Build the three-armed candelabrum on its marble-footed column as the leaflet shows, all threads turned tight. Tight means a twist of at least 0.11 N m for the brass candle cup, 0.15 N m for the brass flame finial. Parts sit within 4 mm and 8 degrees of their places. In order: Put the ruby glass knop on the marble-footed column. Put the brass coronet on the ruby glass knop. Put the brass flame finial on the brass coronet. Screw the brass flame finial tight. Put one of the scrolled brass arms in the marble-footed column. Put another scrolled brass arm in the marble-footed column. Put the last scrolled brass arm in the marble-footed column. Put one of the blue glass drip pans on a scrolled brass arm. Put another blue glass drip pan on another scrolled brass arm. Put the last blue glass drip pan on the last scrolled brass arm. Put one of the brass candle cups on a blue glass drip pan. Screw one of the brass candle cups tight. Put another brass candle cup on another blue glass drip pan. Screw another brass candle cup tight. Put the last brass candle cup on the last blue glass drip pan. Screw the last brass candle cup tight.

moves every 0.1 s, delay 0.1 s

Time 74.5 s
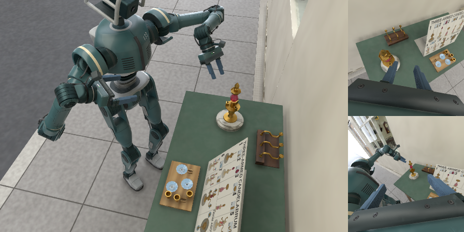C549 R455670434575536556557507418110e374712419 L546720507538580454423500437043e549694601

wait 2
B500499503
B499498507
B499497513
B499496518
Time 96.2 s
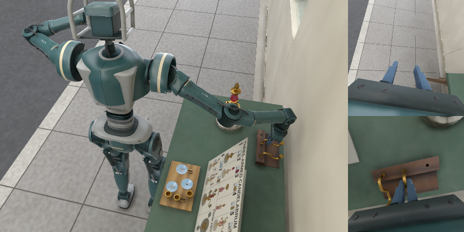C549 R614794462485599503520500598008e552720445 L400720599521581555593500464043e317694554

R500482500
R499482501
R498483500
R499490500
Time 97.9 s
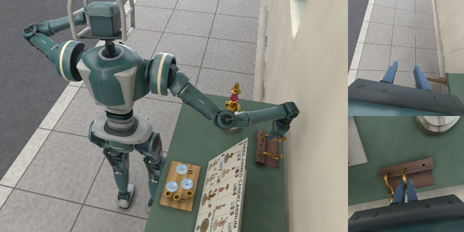C549 R614785462485599503521500598008e548732449 L400720599521581555593500464043e317694554

hold
hold
hold
R500494513500508500500e501498500
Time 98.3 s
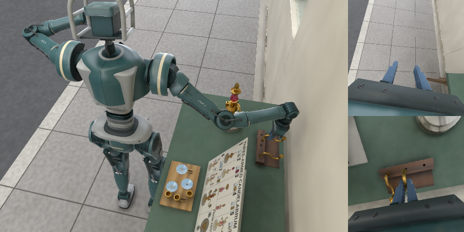C549 R614785462484599503521501598008e548733449 L400720599521581555593500464043e317694554

R500487527499517500500e502495499
R500482537499523500500e505492499
R500481543500526500500e506493503
R500479546500528500500e507491505
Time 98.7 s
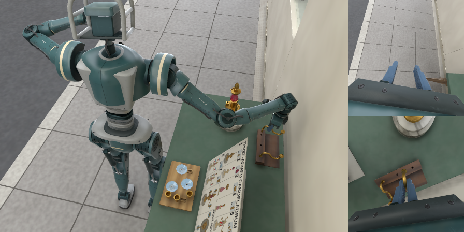C549 R614778477487599506551501586008e550730450 L400720599521581555593500465043e317694554

R500477547500528500500e508486504
R499477548500528500500e509489509
R498477548500527500500
R498475547500526499500e510490514
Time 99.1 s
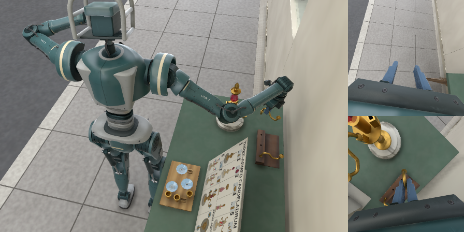C549 R613770495490599510579501562008e553726452 L400720599521581555593500465043e317694554

R498474546500525499500e512483513
R497475546500524500500
R497475546500523500500
R496474546500523500500e511484524
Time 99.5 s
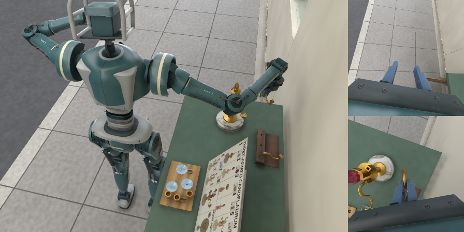C549 R611758518496599512597501525008e559717461 L400720599521581555593500465043e317694554

R495473545500522500500e510482525
R494476540499519499500e508481522
R492479534499517498500e506487521
R487480533498516497500
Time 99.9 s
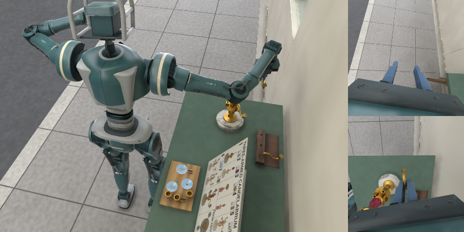C549 R608748534501599511600499498008e562711469 L400720599521581555594500465043e317694554

R480479534495515496500
R473478533492513495500e500499533
R467479530490511494500e500492531
R466481524491510494500e500490528
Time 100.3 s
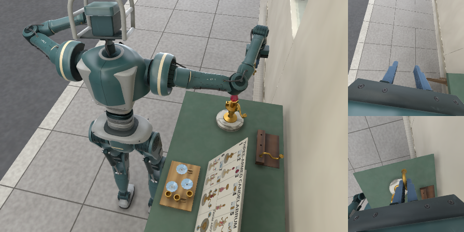C549 R598739549510600502597491477008e563711482 L400720599521581555594500465043e317694554

R469484518493509495500e500488522
R471487513493509496500e501481516
R470488511494511496500e501475511
R466487510497518496500e501470510 Le499498500
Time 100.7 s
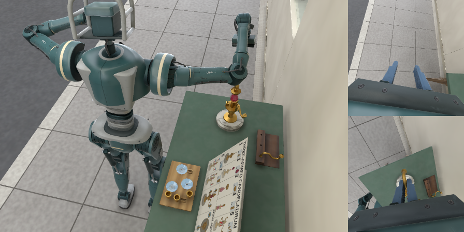C549 R584733556517598488591480465008e563705492 L400720599521581555593500465043e317694554

R463487509499524496500e500470510 Le500499501
R465488506501527497500e499477508 Le500501501
R469490504503528498500e499483504 Le500501501
R473492502505528498500e499485500
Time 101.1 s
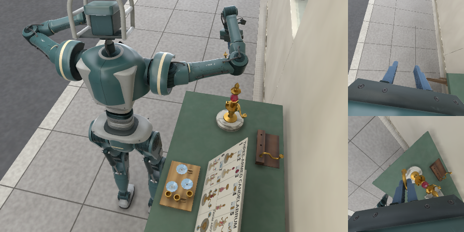C549 R567727559517597482568476431008e563691496 L400720599521581555594500465043e317694554

R476492501507527498500e500486495
R478492499507527499500e500489495
R479493499507528499500
R481495499508528498500
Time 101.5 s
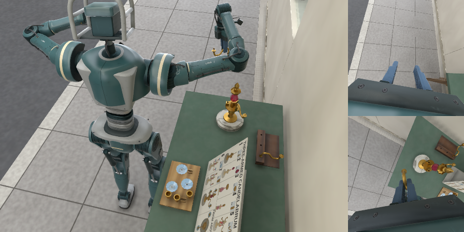C549 R558724559513598486538482409008e563687495 L400720599521581555593500464043e317695554

R482495499508527498500
R482494498508527499500
R482494498508525499500
R486495499506521499500
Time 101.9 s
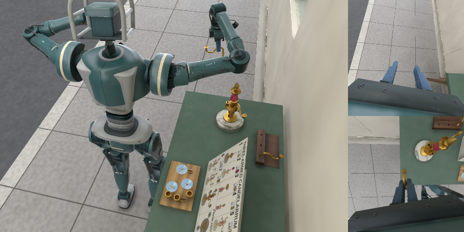C549 R550721558511599494497494400008e563687492 L400720599521581555593500464043e317695554

R490497499504515499500
R495498500502507500500
R499499500501502500500
hold
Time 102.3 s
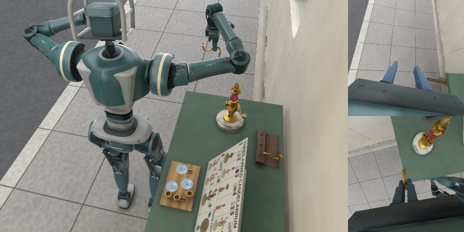C549 R546720558511599497479500402008e563687491 L400720599521581555593500464043e317695554

R500500500
B498500500
B489500500
B474500500
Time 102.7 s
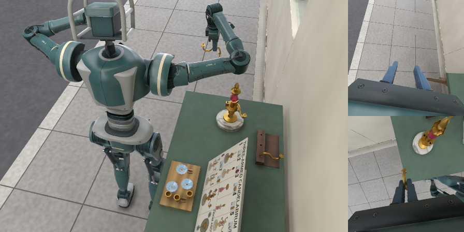C549 R546721558511599498479500402008e563687491 L400720598521581555593500464043e317695554

R499498497500500500500 B459500500
B449500501
B445499501
B447499500
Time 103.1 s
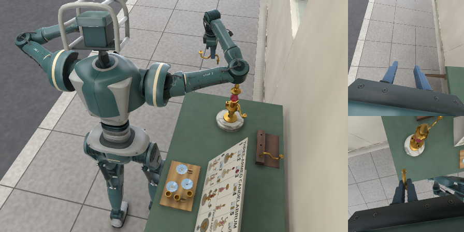C549 R541720536511599497479500402008e558687469 L395720577521581555594500465043e312695532

B455500500
B467500500
B482500500
hold
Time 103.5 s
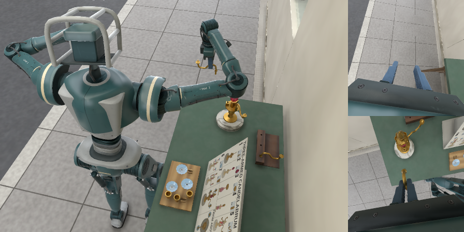C549 R538720520511599498479500402008e555687454 L391720561521581555594500465043e309695516

hold
hold
hold
hold
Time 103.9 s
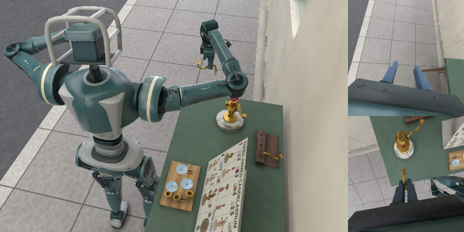C549 R538720522511599497479500402008e555687455 L392720562521581555594500465043e309695517

R500500500
hold
hold
hold
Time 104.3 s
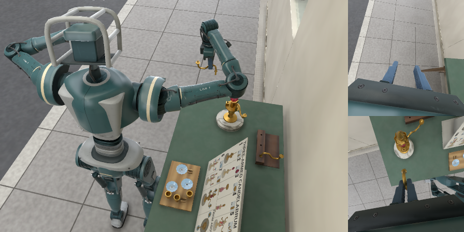C549 R538720522511599497479500402008e555687455 L392720562521581555594500465043e309695517

R502511499
R504523498
R506535496
R508542496
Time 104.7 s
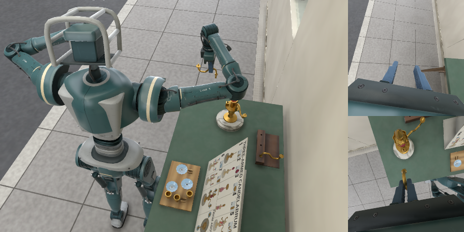C549 R539727521511599497479500402008e556688453 L392720562521581555594500465043e309695517

R508545496
R508546496
R509544495501500501500
R509540495
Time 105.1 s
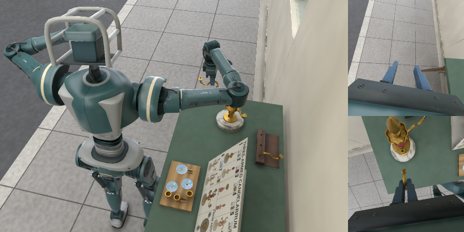C549 R543748519511599497480499402008e556694448 L392720562521581555594500465043e309695517

R510530495
R509520495
R505510496
R502502498
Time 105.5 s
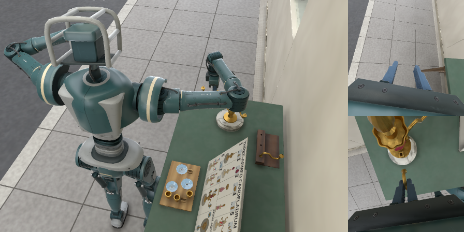C549 R547760517510599498480500402008e557696445 L392720562521581555594500465043e309695517

hold
hold
hold
R505501500
R511502498
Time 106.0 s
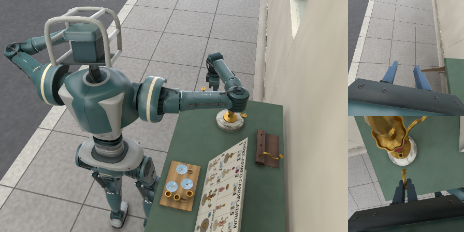C549 R547760517510599498480500402008e557696444 L392720562521581555594500465043e309695517

R513503497
R512503498
R512503498
R513503498
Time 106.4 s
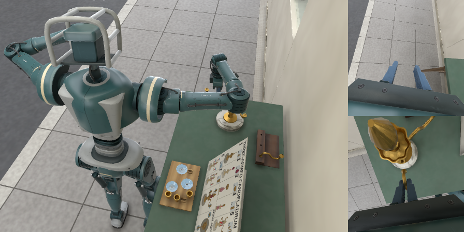C549 R553761516510599498480500402008e557697443 L392720562521581555594500465043e309695517

R513503498
R511502498
R506501498
R502500499
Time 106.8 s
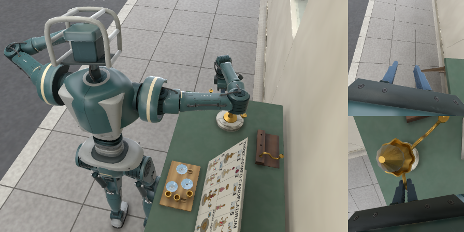C549 R558763515510599498480500402008e557697442 L392720562521581555594500465043e309695517

hold
hold
R500501500
R500503500
R500504500500500499500
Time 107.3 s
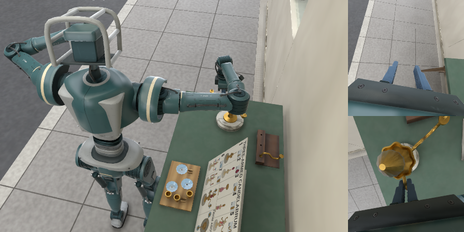C549 R558763515510599498480500402008e557697442 L392720562521581555594500465043e309695517

R500504500
R500505500
R500505500
R500505500
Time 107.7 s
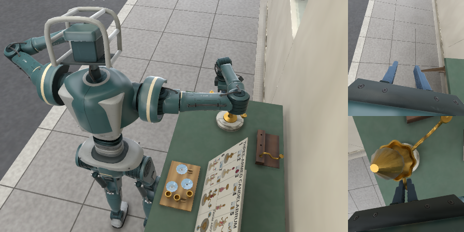C549 R558765515511599498480500402008e557697442 L392720562521581555594500465043e309695517

R500505500
R500505500
R500505500
R500504500
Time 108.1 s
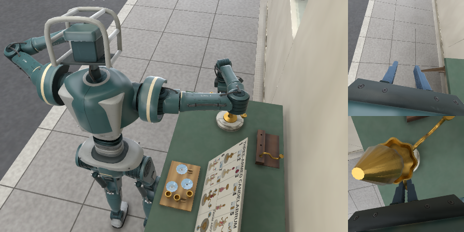C549 R558768515511599498480500402008e557698442 L392720562521581555594500465043e309695517

R500504500
R500504500
hold
R500501500
hold
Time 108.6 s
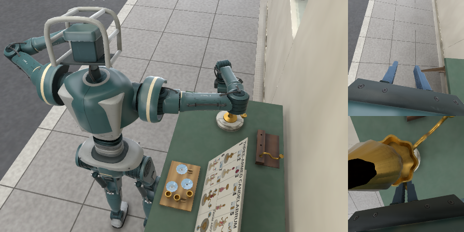C549 R558769515511599498480500402008e557698442 L391720562521581555594500465043e309695517

hold
R500500500500500500517
R500497501
R498485501
R497471500500499500511
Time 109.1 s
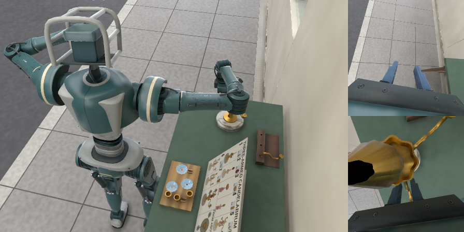C549 R558768515511599498480500402025e557698443 L392720562521581555594500465043e309695517

R497459500500491500500
R498452500500482500500
R499451501500476500500
R500452501500472500500
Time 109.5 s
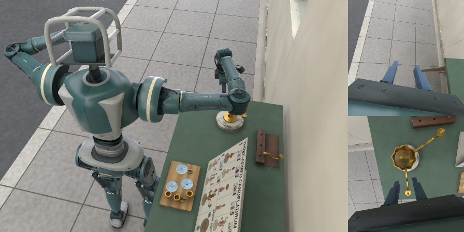C549 R557749515512599501498501400034e557695440 L391720562521581555594500465043e309695517

R500452500500471499500e499491499
R500454499500472499500e499491499
R503463496500472500500e499495497
R506475492500471500500e499498493
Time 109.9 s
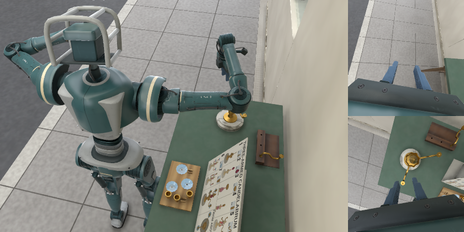C549 R557728515512599506540501409034e557692439 L391720562521581555594500465043e309694517

R511489487500471500500
R515502481500472500500
R519515476500472499500
R521524472501471499500
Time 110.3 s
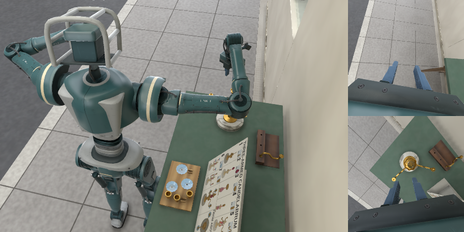C549 R564727507508599511579500438034e556693429 L392720562521581555594500465043e309695517

R522529470501471500500
R522530470500472500500
R522530471500472500500e490505473
R523529470501471500500e490506477
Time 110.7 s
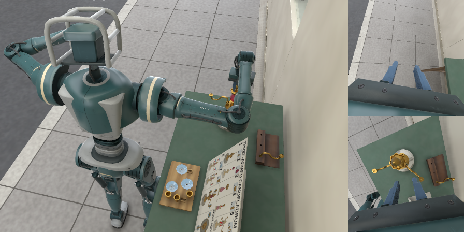C549 R573738495504599513596500472034e553695417 L392720562521581555594500465043e309695517

R523529470501471500500e490505479
R522529470501471500500e492502483
R522530470501471499500e494501488
R522530470501471500500e495503491
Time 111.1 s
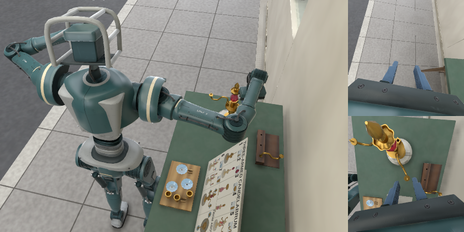C549 R583751482497599515599500516034e550696408 L392720562521581555594500465043e309695517

R522529470501471500500
R523529470501472500500
R522529469500472500500
R522529469501471500500
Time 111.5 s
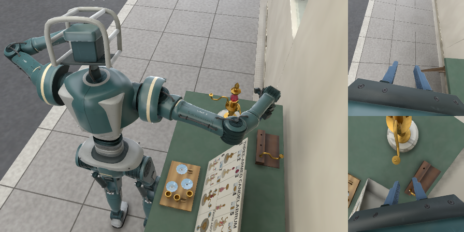C549 R594766467490599512580501560034e549697407 L392720562521581555594500465043e309695517

R523530469501471500500
R522530470501471500500
R522530470501471500500
R521529471501472500500
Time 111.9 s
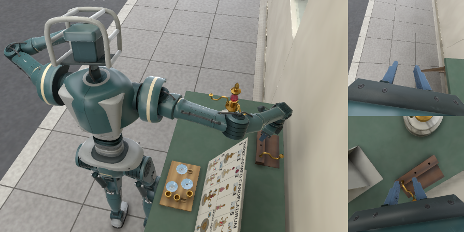C549 R605780453484598507547501588034e552697415 L391720562521581555594500465043e309695517

R518524476501477499500
R515517482501483499500
R509509490500490499500
hold
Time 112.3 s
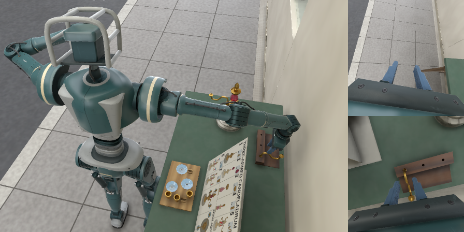C549 R611787445483598504523500597034e555698425 L392720562521581555594500465043e309695517

hold
hold
R499509500499500499500
R499519500499499499500
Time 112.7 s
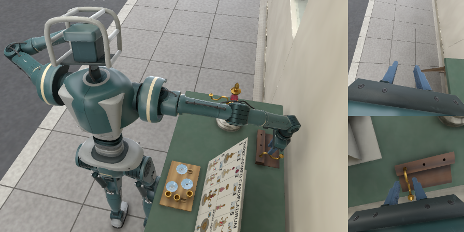C549 R611789445484599503521501598034e556698427 L391720562521581555594500465043e309695517

R499521501
R500518501e500510514
R499516500500500499500e500510508
R499515500e499510507
